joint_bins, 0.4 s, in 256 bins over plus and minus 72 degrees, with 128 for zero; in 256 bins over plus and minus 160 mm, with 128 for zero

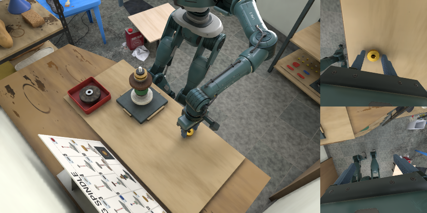R joints 121 51 -95 116 -64 98 -114, 368 -194 260, 0 0 -100, 0 -100 0, 110. L joints 92 51 -108 66 98 -76 -88, 548 407 34, 0 0 -100, 98 -20 0, 47. Torso joints 394. Base. Camera 975 597 857, -44 -35 -83, -66 75 3

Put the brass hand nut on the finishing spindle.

128 128 128 128 128 128 128 255 127 128 127 128 128 130 128 110 128 128 128 128
